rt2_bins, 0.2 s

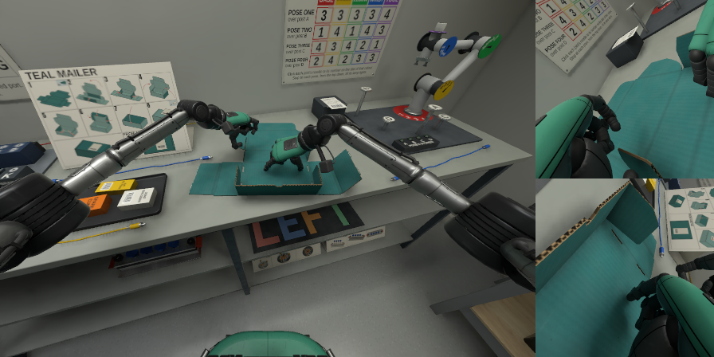R 601 -46 14, 33 2 -95, 0 100 2, 72, tips 15 -15 121, 15 101 125, 6 43 74, -10 40 65, -21 39 59. L 698 71 61, 22 -19 -96, -70 65 -29, 31, tips 15 -15 107, 16 -79 107, 6 -43 75, -9 -40 65, -22 -39 59. Base. Head 0 36. Camera 158 0 415, 70 0 -71, 0 -100 0

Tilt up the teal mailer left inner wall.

0 128 128 128 128 128 128 105 128 128 128 128 128 128 128 128 128 128 128 128 128 128 128 118 159 136 133 134 127 173 128 128 128 128 128 128 128 128 128 128 128 128 128 128 128 128 128 128 128 128
